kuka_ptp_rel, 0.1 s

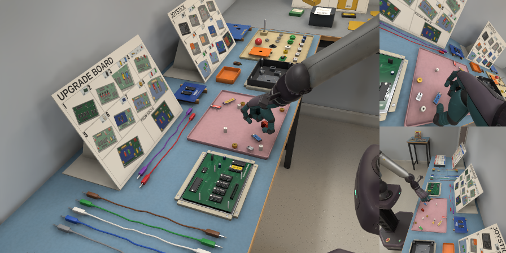R joints -12 5 -12 128 -50 21 71, 451 -41 52, -1 0 -100, 88 -48 -1, 29, tips 16 17 107, 16 77 108, 6 44 75, -10 40 66, -21 39 59. Torso joints 596. Base. Camera 276 859 693, 33 -75 -57, -92 -39 -3

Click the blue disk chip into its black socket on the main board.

PTP_REL {A1 -0.31, A2 1.17, A3 -0.34, A4 -0.06, A5 -1.06, A6 0.36, A7 2.84}
GRIP(28.6)
